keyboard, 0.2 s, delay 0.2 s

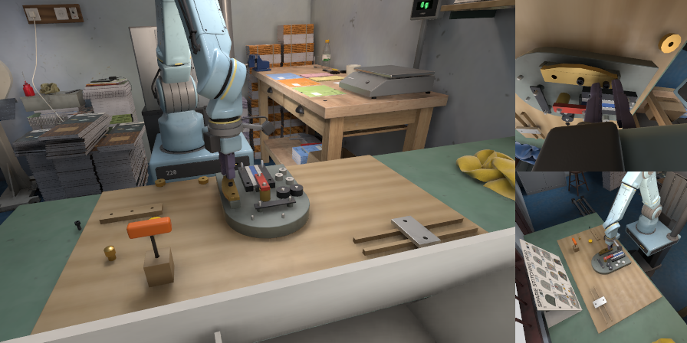R -71 271 553, 0 100 0, -56 0 83, 15. Camera 349, -2 44 90, 100 4 0

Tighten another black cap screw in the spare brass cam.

> d2 w2 q25
